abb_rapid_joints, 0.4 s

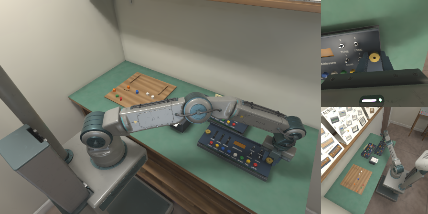R joints 47 74 -27 38 28 72 118, 461 -589 58, 0 1 -100, -5 -100 -1, 31. Torso joints 596. Base. Camera -137 -483 820, 56 46 -69, 59 -81 -6
MoveAbsJ [47.4,74.0,-27.3,38.4,27.6,72.2,118.2], vmax, fine, tool0;
g_MoveTo 31.1;
Set_torso [596.3];
Set_base [0.0,0.0,0.0];

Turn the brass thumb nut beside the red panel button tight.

MoveAbsJ [49.6,73.0,-19.8,38.5,20.3,71.1,70.9], vmax, fine, tool0;
Set_base [0.1,0.0,0.0];
